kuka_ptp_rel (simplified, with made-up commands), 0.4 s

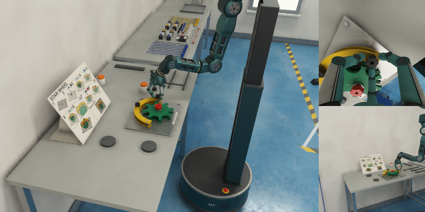R joints -28 3 103 -13 -68 -160, 427 156 71, -1 0 -100, -99 -15 1, 39, tips 0 -28 152, 24 14 153, -24 14 152. Torso joints 820. Base. Camera 70 1688 1053, 18 -81 -56, -97 -23 2

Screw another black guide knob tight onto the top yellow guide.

PTP_REL {A1 0.48, A2 -0.30, A3 0.28, A4 1.73, A5 0.81, A6 -3.03}
GRIP(39.6)
